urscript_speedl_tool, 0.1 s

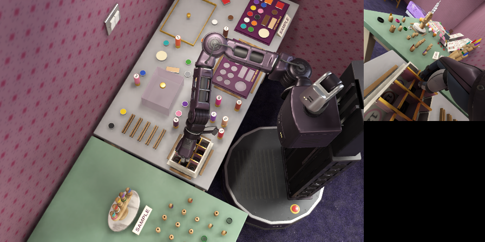R 47 1742 509, -6 100 -8, -41 -9 -91, 0, tips 12 33 104, 20 45 105, 5 44 105, -8 36 47, -18 35 43. Base. Camera 1801, 1 94 35, 100 -2 0

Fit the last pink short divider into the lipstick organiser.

speedl(in_tool([0.000, -0.002, 0.037, 0.00, 0.00, 0.00]), a=5)
rq_move(255)
set_thumb([0.000, 0.000, 0.000])
set_index([0.000, 0.000, 0.000])
set_middle([0.000, 0.000, 0.000])
set_ring([0.000, 0.000, 0.000])
set_little([0.000, 0.000, 0.000])
set_base([0.000, 0.000, 0.00])
